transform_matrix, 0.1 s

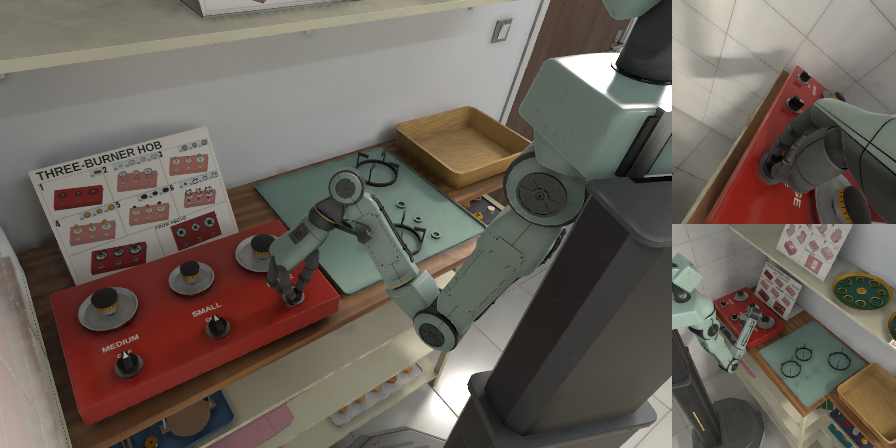R 302 332 113, 0 0 -100, -30 95 0, 8, tips 20 43 148, 33 68 151, 9 71 149, -13 50 70. Base. Camera -385 467 909, 72 -23 -65, -22 -97 9
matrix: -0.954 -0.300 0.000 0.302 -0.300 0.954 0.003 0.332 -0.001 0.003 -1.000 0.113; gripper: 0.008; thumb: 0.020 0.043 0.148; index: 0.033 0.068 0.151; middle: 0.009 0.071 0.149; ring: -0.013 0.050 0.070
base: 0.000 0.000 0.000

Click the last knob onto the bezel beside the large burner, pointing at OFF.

matrix: -0.954 -0.301 0.001 0.302 -0.301 0.954 0.002 0.332 -0.001 0.002 -1.000 0.113; gripper: 0.000; thumb: 0.022 0.058 0.143; index: 0.028 0.055 0.146; middle: 0.008 0.066 0.147; ring: -0.014 0.051 0.068
